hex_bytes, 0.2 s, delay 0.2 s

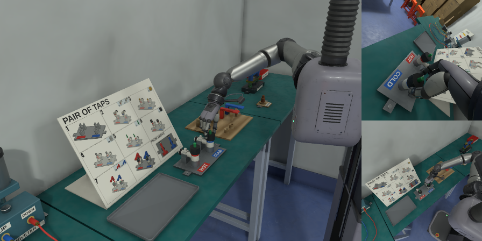R 95 557 1037, -1 100 -1, -62 -1 -78, 25, tips 14 14 105, 12 64 106, 6 37 58, -8 36 51. Base. Camera 639, -1 43 90, 100 3 0

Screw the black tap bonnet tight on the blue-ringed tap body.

800800800800800800D227B284D7F583D7B57F5800800800800800800800800800
